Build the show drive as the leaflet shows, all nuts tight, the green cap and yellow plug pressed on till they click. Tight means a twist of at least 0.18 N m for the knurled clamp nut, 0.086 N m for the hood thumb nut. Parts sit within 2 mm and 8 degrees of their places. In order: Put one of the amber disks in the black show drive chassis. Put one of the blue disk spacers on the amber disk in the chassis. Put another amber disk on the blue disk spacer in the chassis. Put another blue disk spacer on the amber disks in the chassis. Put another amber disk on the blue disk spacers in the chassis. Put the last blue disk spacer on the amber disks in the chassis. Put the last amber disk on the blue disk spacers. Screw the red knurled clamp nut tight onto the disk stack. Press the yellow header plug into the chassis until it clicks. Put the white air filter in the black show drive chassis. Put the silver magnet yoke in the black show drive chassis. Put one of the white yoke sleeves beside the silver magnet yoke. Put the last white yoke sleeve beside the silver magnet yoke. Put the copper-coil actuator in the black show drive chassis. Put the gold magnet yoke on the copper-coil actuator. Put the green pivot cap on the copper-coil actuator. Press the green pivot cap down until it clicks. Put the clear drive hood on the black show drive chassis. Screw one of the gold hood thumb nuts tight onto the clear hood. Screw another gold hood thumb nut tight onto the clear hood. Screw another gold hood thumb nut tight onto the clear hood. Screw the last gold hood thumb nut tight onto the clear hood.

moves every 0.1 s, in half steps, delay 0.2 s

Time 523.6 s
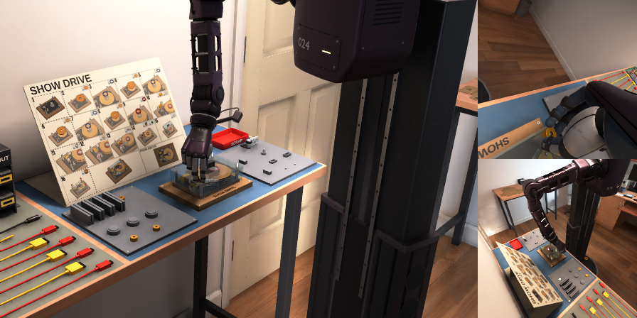C525 R485674593501600499472500404010t512526605i520548605m505549605r491535549l482535544e485565629

R498500496500620502500
R498500498502628500500t503510498e546542508
R500500498502618500500
R500500500502576500500
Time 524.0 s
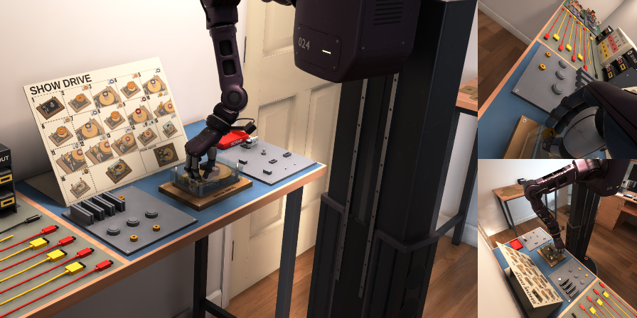C525 R485673593500600499413499450009t511527604i520548605m505549605r491535549l482535544e492569632

R500502498502530500500
Rt505508498m500494497r500500499
hold
Rm500495498
